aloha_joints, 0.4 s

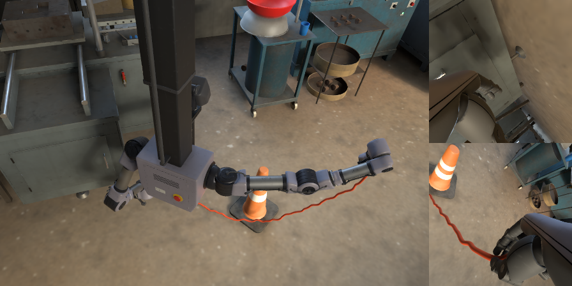R joints 89 68 34 -156 107 82, 384 -791 828, -7 -47 -88, 81 48 -32, 5, tips 20 42 121, 22 63 126, 5 61 126, -11 37 59, -27 36 55. L joints -30 16 92 126 100 -151, 33 486 257, -82 55 -15, -57 -80 19, 96, tips 15 12 123, 26 -105 124, 5 -106 125, -16 -106 122, -40 -102 103. Torso joints 23. Base. Camera -795 -486 2003, 64 25 -72, 40 -91 4
[-0.522, 0.271, 1.604, 2.205, 1.743, -2.643, 1.00, 0.015, 0.012, 0.123, 0.026, -0.105, 0.124, 0.005, -0.106, 0.125, -0.016, -0.106, 0.122, -0.040, -0.102, 0.103, 1.550, 1.189, 0.596, -2.725, 1.869, 1.423, 0.05, 0.020, 0.042, 0.121, 0.022, 0.063, 0.126, 0.005, 0.061, 0.126, -0.011, 0.037, 0.059, -0.027, 0.036, 0.055, 0.023, 0.000, 0.000, 0.000]

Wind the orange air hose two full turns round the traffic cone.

[-0.523, 0.271, 1.605, 2.205, 1.742, -2.643, 1.00, 0.015, 0.012, 0.123, 0.026, -0.105, 0.124, 0.005, -0.106, 0.125, -0.016, -0.106, 0.122, -0.040, -0.102, 0.103, 1.833, 1.198, 0.683, -2.735, 1.864, 1.285, 0.00, 0.021, 0.049, 0.119, 0.021, 0.059, 0.125, 0.005, 0.050, 0.120, -0.011, 0.037, 0.059, -0.026, 0.037, 0.055, 0.023, 0.000, 0.000, 0.000]
